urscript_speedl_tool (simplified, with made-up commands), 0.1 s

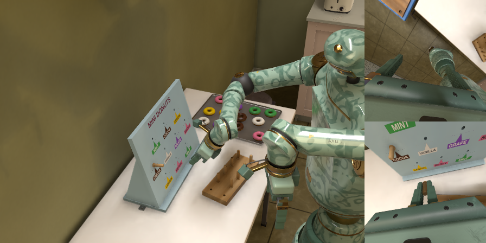R 3 1106 1253, -52 82 22, 38 0 92, 11. L 198 844 781, 0 100 0, -1 0 100, 110. Base. Camera 1279, -2 60 80, 100 4 0

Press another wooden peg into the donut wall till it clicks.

right: speedl(in_tool([0.116, -0.018, -0.035, 0.00, 0.67, 0.00]), a=5)
right: rq_move(255)
left: speedl(in_tool([0.000, 0.000, 0.000, 0.00, 0.00, 0.00]), a=5)
left: rq_move(0)
set_base([0.000, 0.000, 0.00])
